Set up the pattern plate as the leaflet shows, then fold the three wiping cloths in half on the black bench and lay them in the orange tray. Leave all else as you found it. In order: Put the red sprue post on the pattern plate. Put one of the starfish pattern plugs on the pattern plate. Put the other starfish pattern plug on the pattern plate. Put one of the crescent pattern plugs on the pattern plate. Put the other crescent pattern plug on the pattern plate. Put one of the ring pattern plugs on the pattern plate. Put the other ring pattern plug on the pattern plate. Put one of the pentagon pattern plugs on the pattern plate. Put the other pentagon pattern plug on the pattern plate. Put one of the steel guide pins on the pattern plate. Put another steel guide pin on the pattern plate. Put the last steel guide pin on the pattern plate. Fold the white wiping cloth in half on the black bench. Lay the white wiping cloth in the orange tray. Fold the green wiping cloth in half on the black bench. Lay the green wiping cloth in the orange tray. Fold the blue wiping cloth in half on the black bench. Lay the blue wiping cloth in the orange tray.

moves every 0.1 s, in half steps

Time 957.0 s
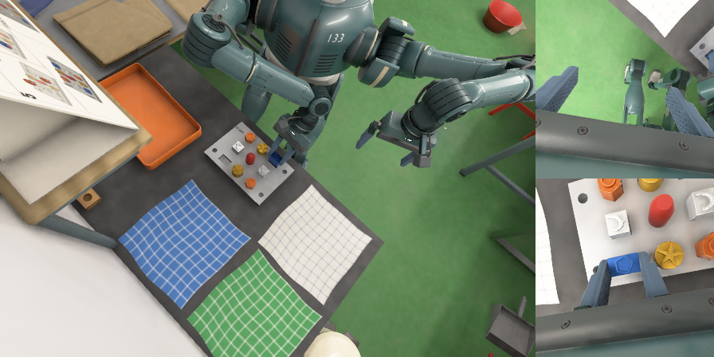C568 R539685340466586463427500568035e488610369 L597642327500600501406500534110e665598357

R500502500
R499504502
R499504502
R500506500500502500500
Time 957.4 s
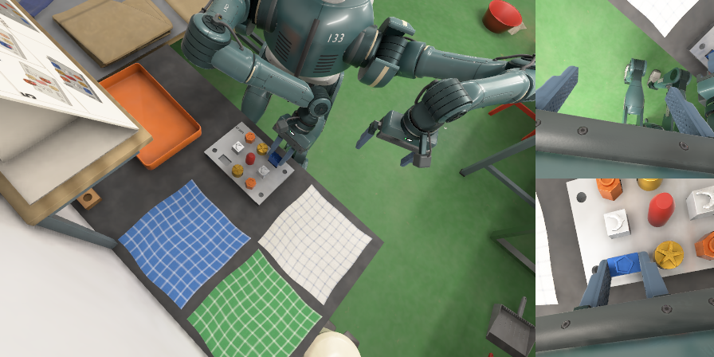C568 R539686340466586463427500568035e488610369 L597642327500600501406500534110e665598357

R500508500
R500508500
R500506500
R500504500
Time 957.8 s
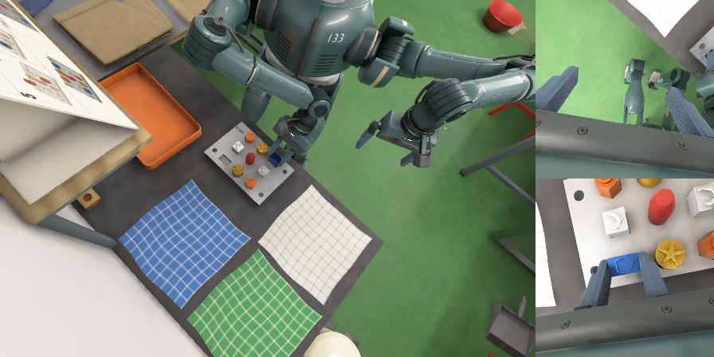C568 R539687340465586463428500569035e489611368 L597642327500600501406500534110e665598357

R500504500
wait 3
R500502500
R500504500
R500508500
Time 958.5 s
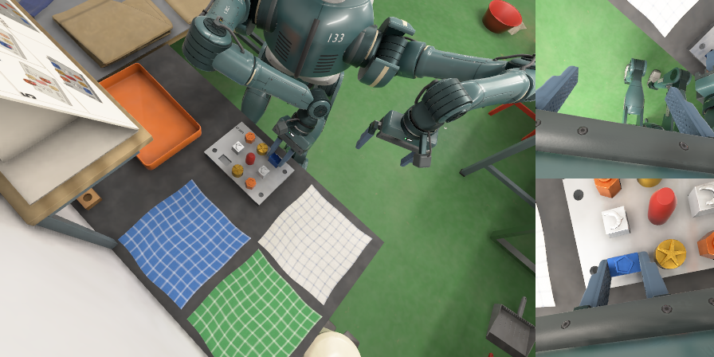C568 R539688340465586463428500569035e489611368 L597642327500600501406500534110e665598357

R500512500
R498514499
R498514499
R500516500
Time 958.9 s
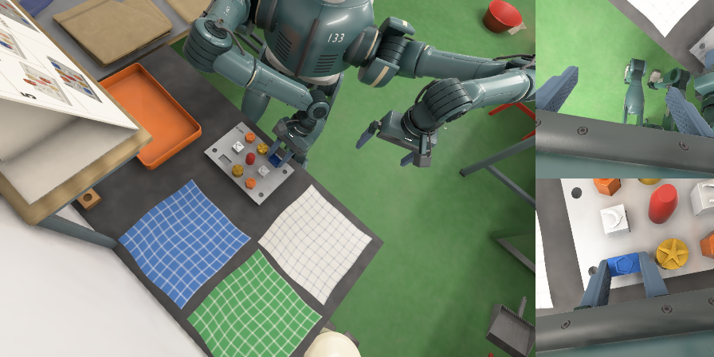C568 R539689340465586463428500569035e489612368 L597642327500600501406500534110e665598357

R500516500
R500516500
hold
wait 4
R500512500
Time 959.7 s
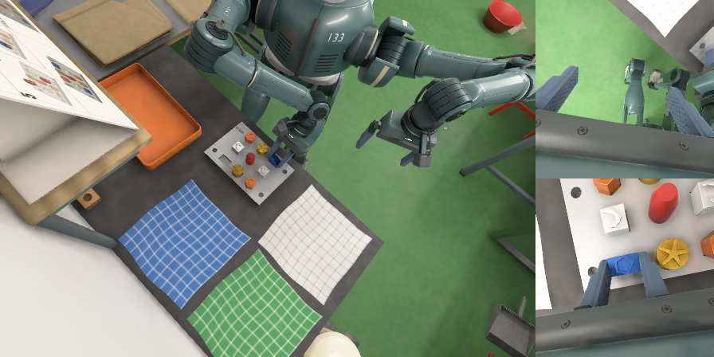C568 R539690340464586463428500569035e490613367 L597642327500600501406500534110e665598357

R500508500e499496502
R499504502
R500500500
R500498500
